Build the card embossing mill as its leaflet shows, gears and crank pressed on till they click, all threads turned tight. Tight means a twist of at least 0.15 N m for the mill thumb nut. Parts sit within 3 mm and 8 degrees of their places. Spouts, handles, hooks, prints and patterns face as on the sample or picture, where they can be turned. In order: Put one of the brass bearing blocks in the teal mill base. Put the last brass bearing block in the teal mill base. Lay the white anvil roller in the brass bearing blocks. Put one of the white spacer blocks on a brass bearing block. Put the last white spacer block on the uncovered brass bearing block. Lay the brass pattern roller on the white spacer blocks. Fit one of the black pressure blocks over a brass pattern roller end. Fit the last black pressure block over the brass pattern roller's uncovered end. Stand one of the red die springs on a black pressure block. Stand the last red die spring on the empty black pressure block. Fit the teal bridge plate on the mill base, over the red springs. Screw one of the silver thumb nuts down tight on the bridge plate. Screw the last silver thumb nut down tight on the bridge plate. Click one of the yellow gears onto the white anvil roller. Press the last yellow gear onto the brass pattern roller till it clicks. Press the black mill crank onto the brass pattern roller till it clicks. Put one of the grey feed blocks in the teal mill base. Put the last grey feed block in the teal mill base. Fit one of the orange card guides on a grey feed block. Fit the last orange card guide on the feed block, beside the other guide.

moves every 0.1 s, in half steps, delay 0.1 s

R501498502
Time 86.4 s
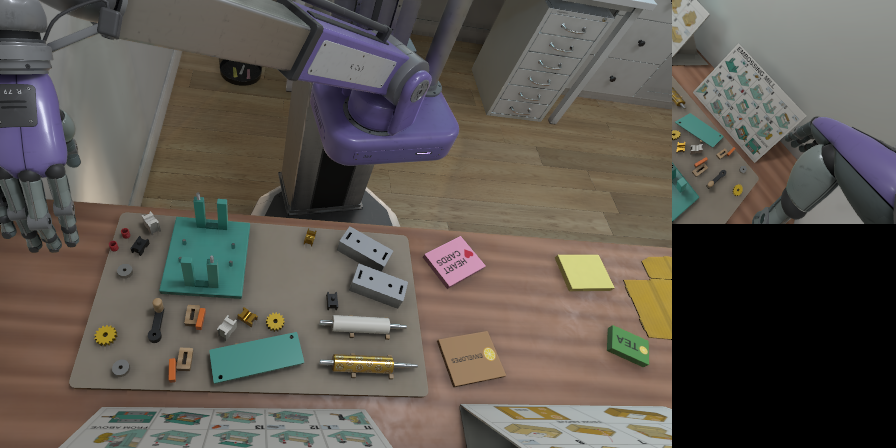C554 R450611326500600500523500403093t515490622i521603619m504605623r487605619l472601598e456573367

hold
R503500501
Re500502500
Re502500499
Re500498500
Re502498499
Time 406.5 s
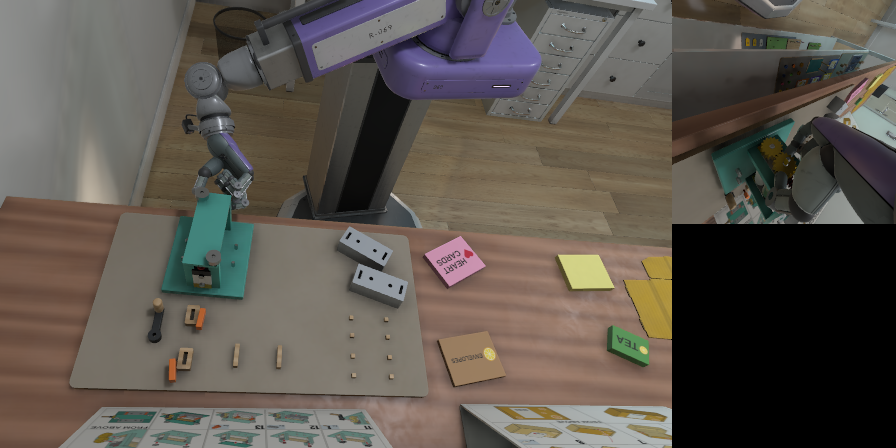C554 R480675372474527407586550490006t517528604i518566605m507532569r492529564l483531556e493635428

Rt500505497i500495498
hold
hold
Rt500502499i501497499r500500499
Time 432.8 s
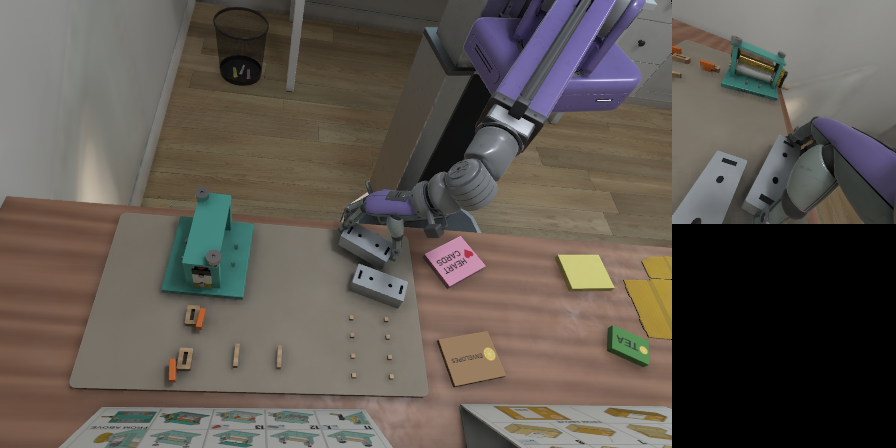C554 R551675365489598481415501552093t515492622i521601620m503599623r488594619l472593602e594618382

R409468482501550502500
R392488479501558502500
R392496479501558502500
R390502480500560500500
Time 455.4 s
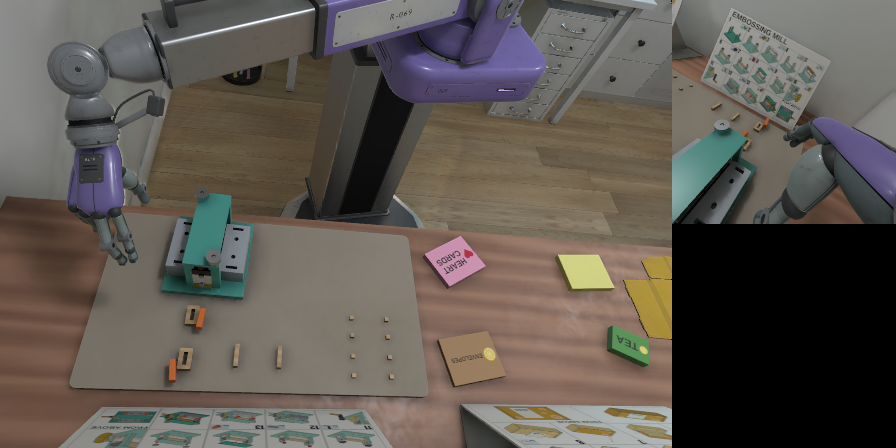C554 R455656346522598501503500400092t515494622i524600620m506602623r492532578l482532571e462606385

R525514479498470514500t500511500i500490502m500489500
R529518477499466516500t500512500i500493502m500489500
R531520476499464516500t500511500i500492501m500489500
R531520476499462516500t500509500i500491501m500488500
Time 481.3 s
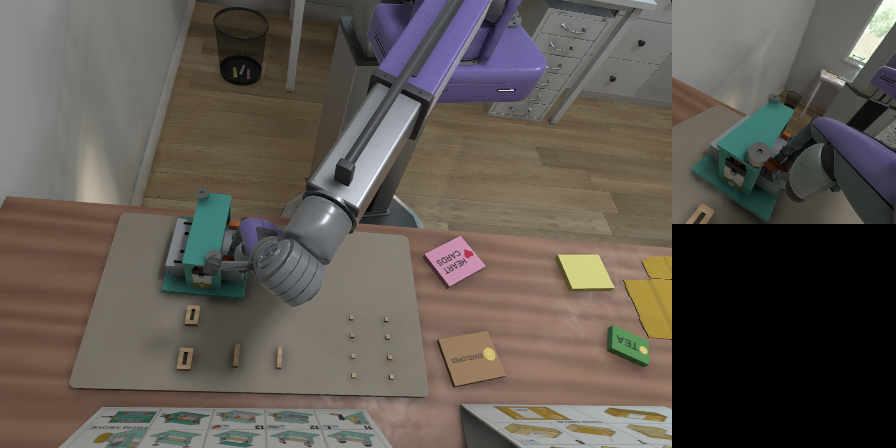C554 R493672345469595503497496600004t514539622i523558622m507557623r492528565l483531557e524622338

R501504502498500492500
R501502502499500489500
R498500501500500487500
R496500500500500487500
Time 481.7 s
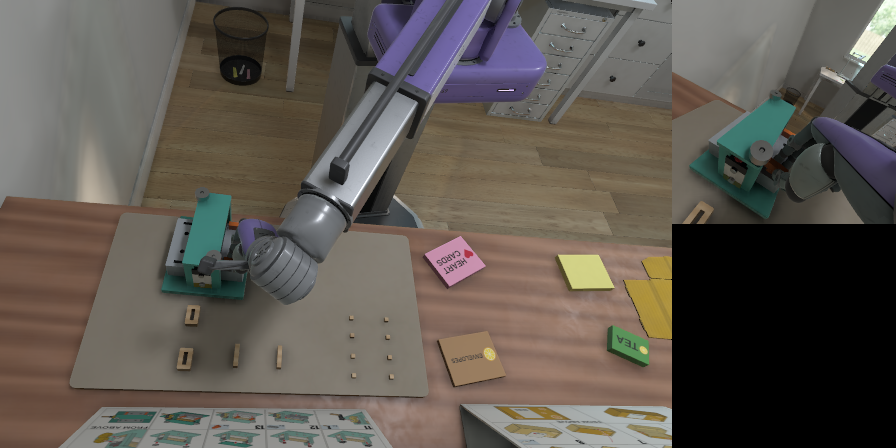C554 R493673345474597502498497600004t514539622i523558622m507557623r492528565l483531557e521621338

R496502500498500487500
R495504503498500487500
R496504502499500489500
R496506502500498491500
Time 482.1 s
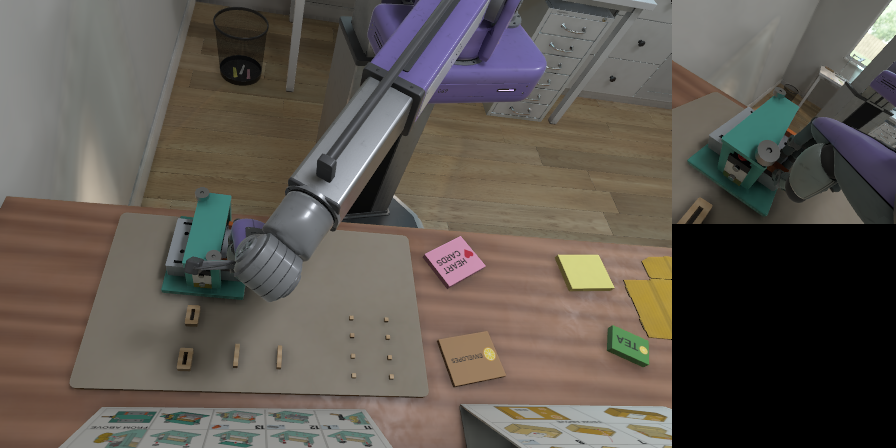C554 R492674345482598502498498600004t514539622i523558622m507557623r492528565l483531557e518621338

R499508503
R501506502
R501498502
hold
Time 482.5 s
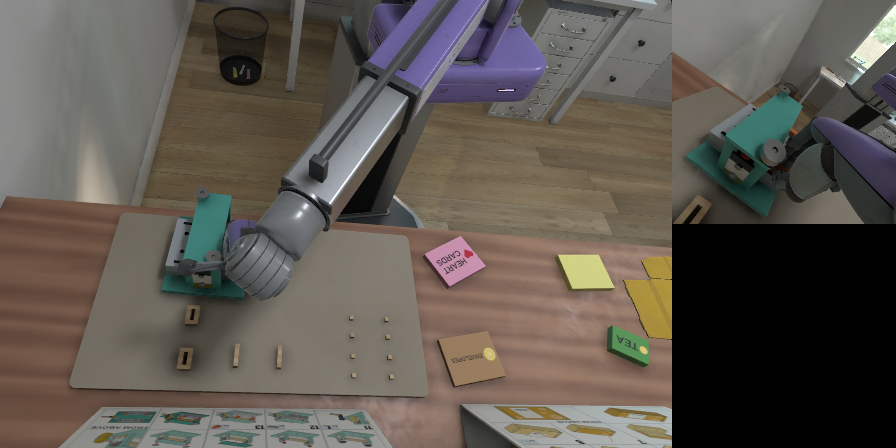C554 R492675345486599502497498600004t514539622i523558622m507557623r492528565l483531557e516622338

hold
hold
hold
hold
Rt501519491i499490497m498487494
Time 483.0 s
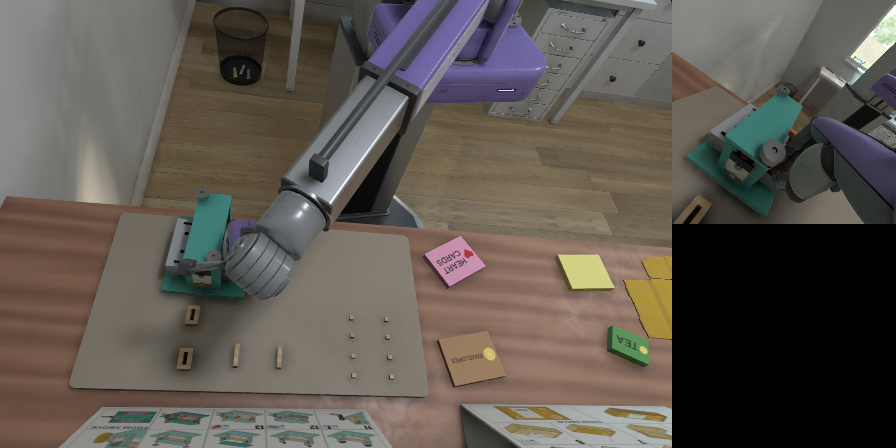C554 R492675345486599502497498600004t514538622i523558622m507557623r492528565l483531557e516621338

Rt500509497i499496499m499494498r500500499l501500500
Rt500499500i499500500m501500500r500500501l501500500
Ri500501500m501501500r499500500l500500501
Ri500501500r500500499l500500501
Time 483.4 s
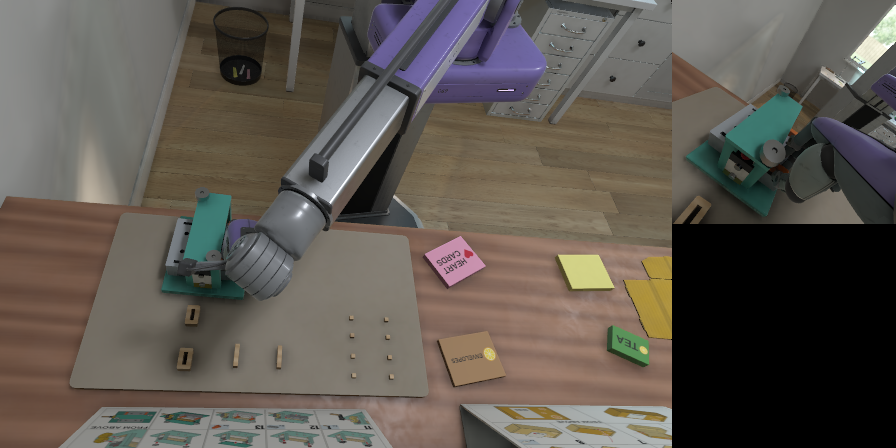C554 R492675345486599502497498600007t514536622i523559622m507558623r492528565l483531556e516621338

Rt500500499i500501500m500501500r500500499
Rt500499500i500502500m500502500
Rt500494499i500506500m501507499r500500502l500500502
Rt500488500i501512501m500511499r500500505
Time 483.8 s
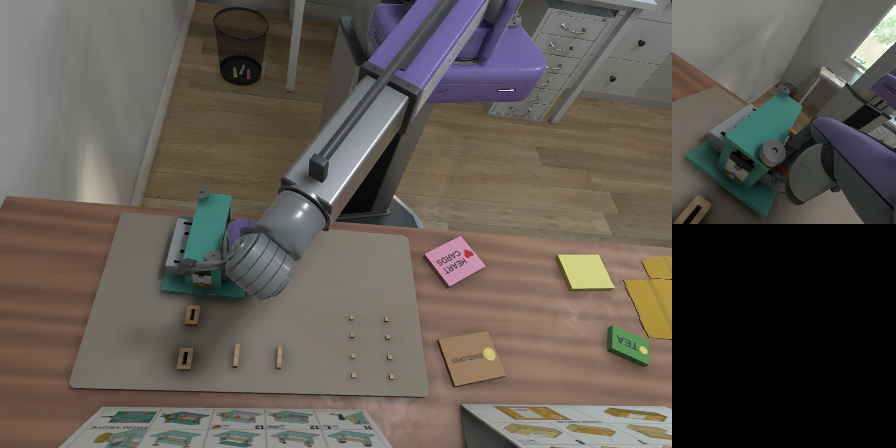C554 R492675345486599502497498600011t514535622i523561622m507561623r492528566l483531557e516621338

Rt501487500i500515501m500512500r499502509l500500509
Rt501488500i500516500m499512500
Rt500489500i500514500m499511500r499502507l500501509
Rt500492500r500501503l500500505
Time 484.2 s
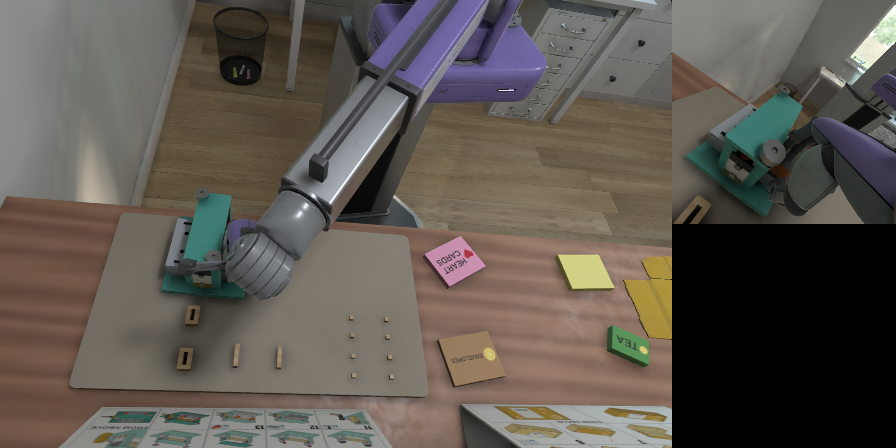C554 R492675345486599502497498600039t515522622i523577623m507574623r491530574l483531565e516622338

Rm500505500r500501503
Ri500501500l500501503
R501488502i500498500
R503472501
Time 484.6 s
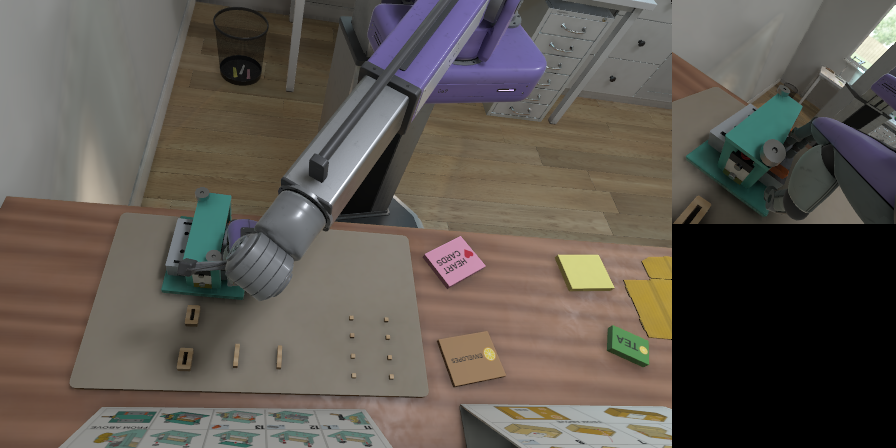C554 R492674345486599502497498600051t515516622i524584623m506580623r491531578l483532569e516621338

R511454510i500497500l499501502
R521444521
R530440530i500498500
R533444531
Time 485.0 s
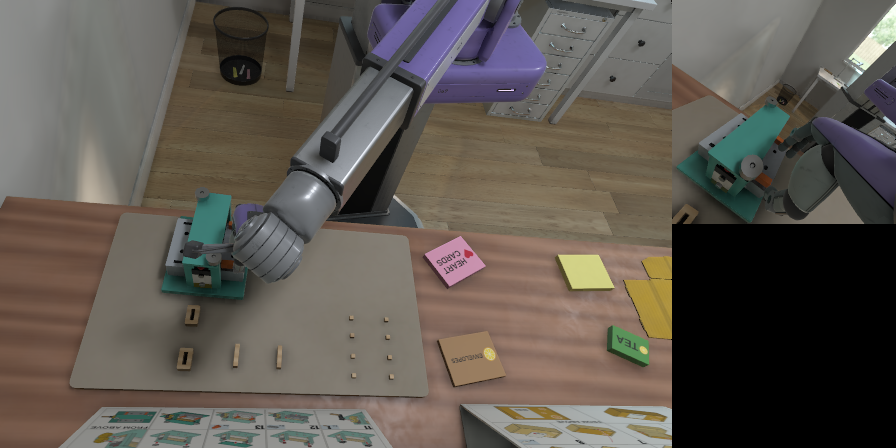C554 R495665348486599501497498600050t515515622i524581623m506580623r491531579l482532570e518614340

R526454527
R519468520
R511482510
R504492505
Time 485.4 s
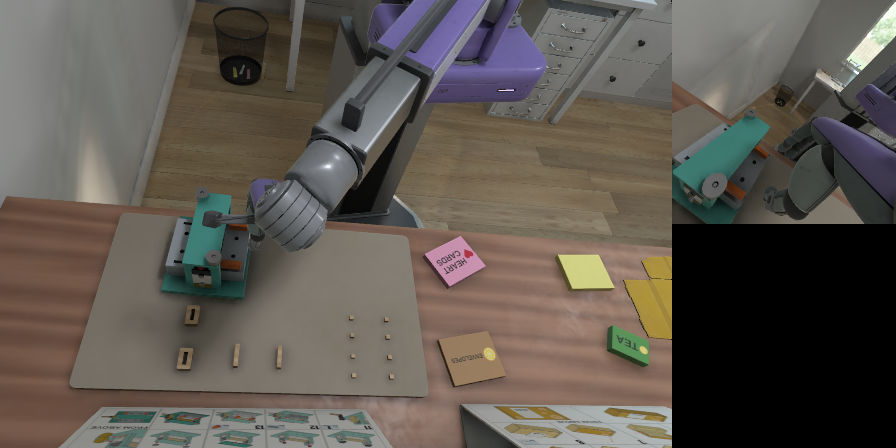C554 R500657353486599501497498600050t515515622i524580623m506580623r491531579l482532571e523606346

R501498502
hold
hold
hold
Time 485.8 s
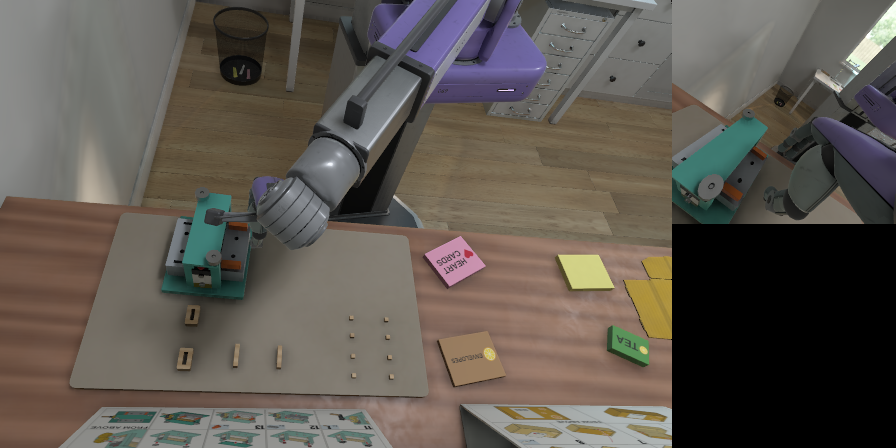C554 R500656353486599502497498600050t515515622i524580623m506580623r491531579l482532571e524606346

hold
hold
hold
hold
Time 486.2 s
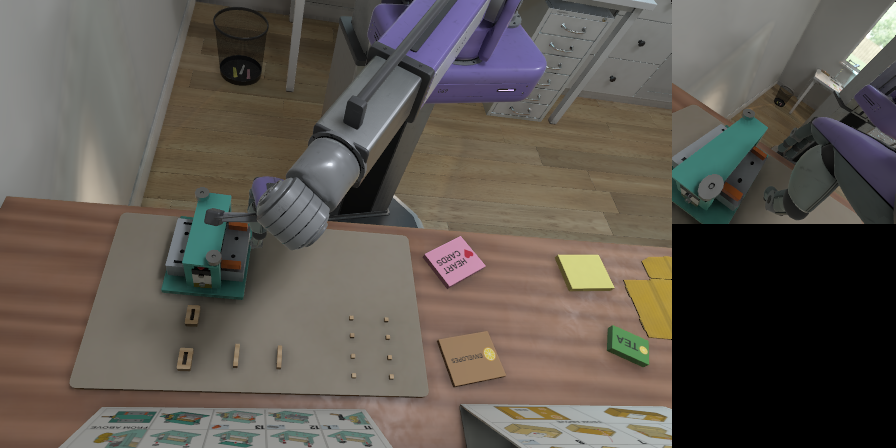C554 R500656353486599502497498600050t515515622i524580623m506580623r491531579l482532571e524606346

done
